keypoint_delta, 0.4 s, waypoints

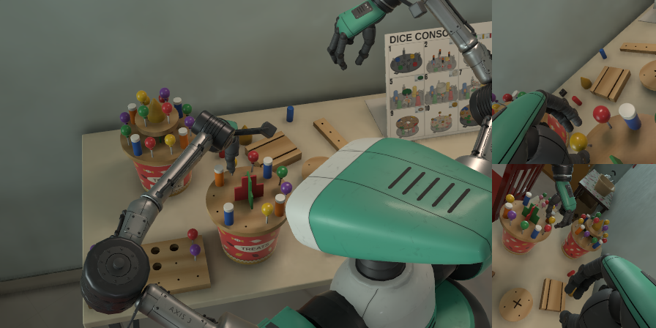R 231 769 1029, 1 100 0, -98 1 -21, 22, tips 15 28 125, 24 65 126, 7 65 126, -10 40 66, -22 40 59. L -35 910 861, 7 100 2, 1 1 -100, 33, tips 15 -23 124, 24 -71 125, 6 -71 125, -10 -40 63, -21 -39 58. Base. Camera 1126, 0 73 68, 100 0 0

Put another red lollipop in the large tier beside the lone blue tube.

R500500500t500500500m500500500l501500500 L488467488500501496499501505t500501500i500500500m500500500r500500503l500500502 B500500500
